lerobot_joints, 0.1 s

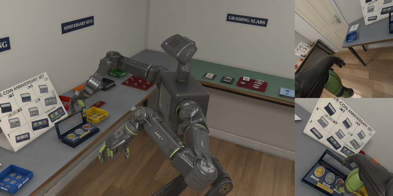R joints 102 37 -101 105 -115 98 -68, 516 -191 150, -2 2 -100, 70 -71 -2, 58, tips 15 12 124, 24 83 126, 6 86 125, -10 40 66, -21 39 60. L joints 59 75 -37 137 71 -91 55, 382 281 202, -1 0 -100, -100 0 1, 77, tips 15 -1 125, 24 -93 125, 6 -93 125, -10 -40 66, -22 -39 60. Torso joints 416. Base. Camera 517 1209 944, -23 -86 -45, -97 23 6
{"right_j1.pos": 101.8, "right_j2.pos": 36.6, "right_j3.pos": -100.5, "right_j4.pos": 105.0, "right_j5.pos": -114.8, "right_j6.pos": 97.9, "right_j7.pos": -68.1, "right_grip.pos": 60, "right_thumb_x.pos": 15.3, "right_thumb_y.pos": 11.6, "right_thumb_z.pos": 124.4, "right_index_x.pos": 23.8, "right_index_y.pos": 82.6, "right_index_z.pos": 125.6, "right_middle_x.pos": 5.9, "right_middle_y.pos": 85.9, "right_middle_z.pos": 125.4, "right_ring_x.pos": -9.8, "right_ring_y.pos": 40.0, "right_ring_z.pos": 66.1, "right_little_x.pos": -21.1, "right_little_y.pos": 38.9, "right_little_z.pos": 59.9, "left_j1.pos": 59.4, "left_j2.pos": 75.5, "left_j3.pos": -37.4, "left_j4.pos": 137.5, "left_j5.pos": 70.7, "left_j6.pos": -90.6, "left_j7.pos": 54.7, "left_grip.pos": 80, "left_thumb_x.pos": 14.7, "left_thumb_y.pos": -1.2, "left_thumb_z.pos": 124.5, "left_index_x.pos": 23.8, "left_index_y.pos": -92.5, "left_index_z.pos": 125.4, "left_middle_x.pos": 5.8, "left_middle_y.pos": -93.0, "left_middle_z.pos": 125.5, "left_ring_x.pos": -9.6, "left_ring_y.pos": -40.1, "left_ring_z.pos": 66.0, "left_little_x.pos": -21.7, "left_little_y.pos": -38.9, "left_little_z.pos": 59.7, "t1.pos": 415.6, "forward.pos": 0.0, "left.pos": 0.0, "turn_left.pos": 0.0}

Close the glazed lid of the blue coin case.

{"right_j1.pos": 101.6, "right_j2.pos": 38.9, "right_j3.pos": -100.8, "right_j4.pos": 97.8, "right_j5.pos": -115.7, "right_j6.pos": 93.4, "right_j7.pos": -76.5, "right_grip.pos": 54, "right_thumb_x.pos": 15.3, "right_thumb_y.pos": 14.1, "right_thumb_z.pos": 124.3, "right_index_x.pos": 23.8, "right_index_y.pos": 79.5, "right_index_z.pos": 125.6, "right_middle_x.pos": 6.0, "right_middle_y.pos": 81.8, "right_middle_z.pos": 125.2, "right_ring_x.pos": -9.9, "right_ring_y.pos": 40.4, "right_ring_z.pos": 65.7, "right_little_x.pos": -21.6, "right_little_y.pos": 39.2, "right_little_z.pos": 59.3, "left_j1.pos": 59.4, "left_j2.pos": 75.4, "left_j3.pos": -37.4, "left_j4.pos": 137.4, "left_j5.pos": 70.7, "left_j6.pos": -90.7, "left_j7.pos": 54.6, "left_grip.pos": 79, "left_thumb_x.pos": 14.7, "left_thumb_y.pos": -1.1, "left_thumb_z.pos": 124.5, "left_index_x.pos": 23.8, "left_index_y.pos": -92.0, "left_index_z.pos": 125.1, "left_middle_x.pos": 5.8, "left_middle_y.pos": -93.2, "left_middle_z.pos": 125.5, "left_ring_x.pos": -9.7, "left_ring_y.pos": -40.1, "left_ring_z.pos": 65.8, "left_little_x.pos": -21.5, "left_little_y.pos": -38.9, "left_little_z.pos": 59.2, "t1.pos": 415.5, "forward.pos": -0.1, "left.pos": -0.1, "turn_left.pos": 0.0}
